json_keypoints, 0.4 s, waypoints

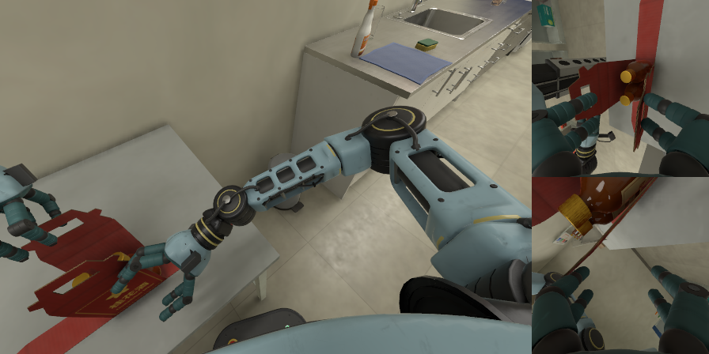R 244 174 966, -41 85 -33, -48 -51 -71, 81, tips 18 -48 131, 19 49 131, -19 48 131, -19 -48 131. L 345 304 1049, -45 -21 -87, 78 37 -50, 54, tips 19 35 118, 19 -35 118, -19 -35 118, -19 35 118. Base. Camera 126 -17 1393, 59 -16 -79, -25 -97 0
{"right": {"points": [293.4, 71.9, 1006.0, 267.9, 199.4, 1001.7, 219.3, 147.6, 930.4], "thumb": [17.9, -48.3, 131.1], "index": [18.6, 48.5, 130.7], "middle": [-18.6, 48.3, 130.8], "ring": [-18.6, -47.9, 130.7]}, "left": {"points": [399.5, 330.0, 1152.4, 374.1, 318.0, 1030.0, 316.1, 290.8, 1067.1], "thumb": [18.5, 35.3, 118.0], "index": [18.6, -34.9, 117.5], "middle": [-18.6, -35.2, 117.7], "ring": [-18.6, 35.3, 117.9]}, "base": [0.0, 0.0, 0.000]}

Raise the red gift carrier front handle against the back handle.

{"right": {"points": [316.7, 81.9, 1010.9, 291.8, 209.5, 1005.2, 239.3, 156.5, 937.6], "thumb": [18.9, -48.3, 131.1], "index": [18.6, 48.5, 130.8], "middle": [-18.6, 48.2, 130.8], "ring": [-18.6, -48.2, 130.7]}, "left": {"points": [325.6, 319.2, 1147.4, 335.2, 302.0, 1023.5, 270.0, 274.4, 1044.2], "thumb": [18.5, 35.1, 118.0], "index": [18.6, -35.4, 117.6], "middle": [-18.6, -35.5, 117.8], "ring": [-18.6, 35.2, 118.1]}, "base": [-0.1, 0.0, 0.000]}
